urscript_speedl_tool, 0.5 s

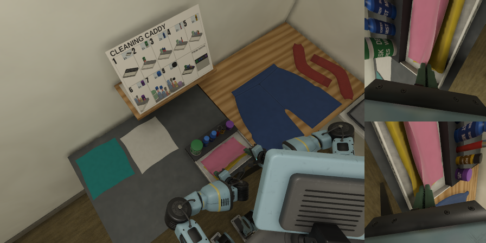R 361 1163 333, -37 79 48, -47 -61 64, 2. L 187 1164 206, -37 79 49, 48 61 -63, 2. Base. Camera 1210, 0 92 40, 100 0 0

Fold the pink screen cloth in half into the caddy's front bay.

speedl(in_tool([0.000, -0.002, 0.000, -0.01, 0.00, 0.00]), a=5) # right
rq_move(255) # right
speedl(in_tool([0.000, 0.003, -0.002, 0.01, 0.00, 0.00]), a=5) # left
rq_move(255) # left
set_base([0.000, 0.000, 0.000])
